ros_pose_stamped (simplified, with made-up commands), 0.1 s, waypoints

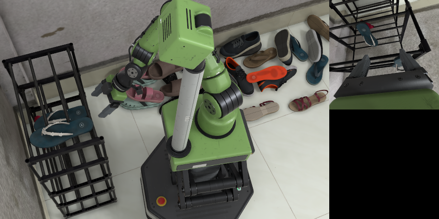R 160 407 830, -11 64 -76, -98 -17 -1, 84. Camera -616 375 2225, 45 -13 -88, -18 -98 5
pose: {position: {x: 0.1605, y: 0.4072, z: 0.8303}, orientation: {x: -0.719, y: 0.603, z: 0.263, w: 0.224}}
gripper: {position: 0.0838}

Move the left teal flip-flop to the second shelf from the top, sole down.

pose: {position: {x: 0.1059, y: 0.4358, z: 0.8790}, orientation: {x: -0.726, y: 0.615, z: 0.236, w: 0.200}}
